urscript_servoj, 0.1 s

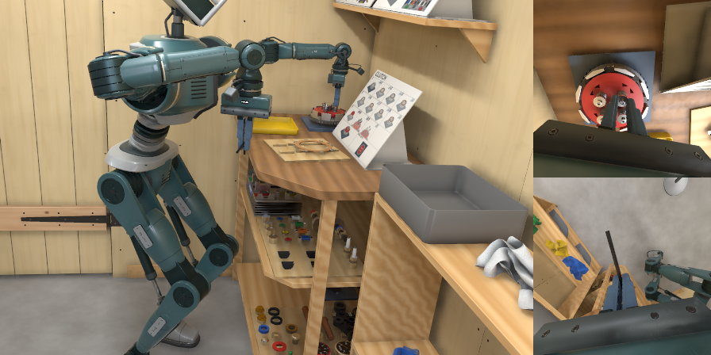R joints 131 73 -114 112 -74 100 -60, 382 -356 1027, 0 0 -100, -99 -13 0, 4. L joints 102 72 -100 51 -88 94 166, 434 644 948, 0 0 -100, 13 -99 0, 16. Torso joints 340. Base. Camera 758 -1472 1388, -25 90 -35, 95 30 7
servoj([2.2787, 1.2769, -1.9919, 1.9535, -1.2944, 1.7432, -1.0450]) # right
rq_move(246) # right
servoj([1.7862, 1.2607, -1.7475, 0.8969, -1.5326, 1.6339, 2.9051]) # left
rq_move(219) # left
set_torso([0.340])
set_base([0.000, 0.000, 0.0000])

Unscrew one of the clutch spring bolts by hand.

rq_move(254) # right
servoj([1.7767, 1.2597, -1.7329, 0.8945, -1.5384, 1.6381, 2.5854]) # left
set_base([0.000, 0.000, 0.0004])
